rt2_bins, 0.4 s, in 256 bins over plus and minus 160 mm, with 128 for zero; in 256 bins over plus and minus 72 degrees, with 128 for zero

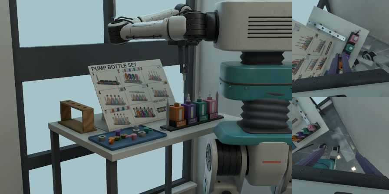R 315 -199 421, 0 0 -100, 0 -100 0, 128. L 368 240 240, 18 -6 -98, -31 -95 0, 11. Base. Camera -1287 416 465, 98 0 -21, 0 -100 0

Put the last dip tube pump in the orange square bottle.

0 128 128 128 128 128 128 0 128 128 129 128 128 128 255 100 127 135
